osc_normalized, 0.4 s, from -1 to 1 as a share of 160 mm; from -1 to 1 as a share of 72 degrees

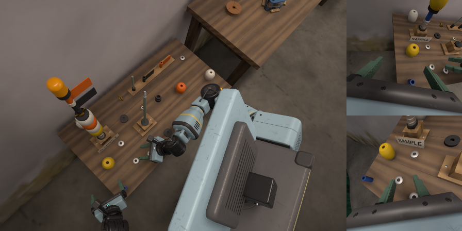R 491 2 671, 58 38 -72, 41 -90 -15, 47. L 532 219 733, 58 -38 -72, -51 -86 4, 110. Base. Camera 406 117 1698, 4 -33 -94, -87 -48 13

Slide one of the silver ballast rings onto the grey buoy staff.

[-0.016, 0.169, -0.009, -0.068, -0.064, 0.128, 0.15, -0.011, -0.031, -0.049, 0.024, -0.016, -0.042, -1.00, 0.000, 0.000, 0.000]
